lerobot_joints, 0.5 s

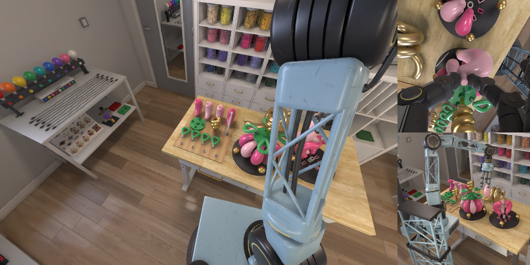R joints -38 26 -72 106 24 70 129, 586 -182 373, -6 0 -100, -99 -15 6, 6, tips 0 -15 175, 30 95 176, 0 13 177, -30 94 177. Torso joints 635. Base. Camera 12 219 849, 59 14 -79, 22 -97 0
{"j1.pos": -37.5, "j2.pos": 26.0, "j3.pos": -71.9, "j4.pos": 106.1, "j5.pos": 24.1, "j6.pos": 70.1, "j7.pos": 128.9, "grip.pos": 4, "thumb_x.pos": 0.0, "thumb_y.pos": -15.5, "thumb_z.pos": 175.0, "index_x.pos": 30.3, "index_y.pos": 94.9, "index_z.pos": 176.5, "middle_x.pos": 0.0, "middle_y.pos": 13.3, "middle_z.pos": 177.4, "ring_x.pos": -30.3, "ring_y.pos": 94.3, "ring_z.pos": 176.7, "t1.pos": 635.5, "forward.pos": 0.0, "left.pos": 0.0, "turn_left.pos": 0.0}

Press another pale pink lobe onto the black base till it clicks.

{"j1.pos": -26.2, "j2.pos": 35.7, "j3.pos": -75.2, "j4.pos": 113.4, "j5.pos": 37.0, "j6.pos": 66.6, "j7.pos": 148.9, "grip.pos": 0, "thumb_x.pos": 0.0, "thumb_y.pos": 1.0, "thumb_z.pos": 167.0, "index_x.pos": 30.3, "index_y.pos": 94.5, "index_z.pos": 176.6, "middle_x.pos": 0.0, "middle_y.pos": -13.6, "middle_z.pos": 163.3, "ring_x.pos": -30.3, "ring_y.pos": 94.2, "ring_z.pos": 176.7, "t1.pos": 635.3, "forward.pos": 0.0, "left.pos": 0.0, "turn_left.pos": 0.0}
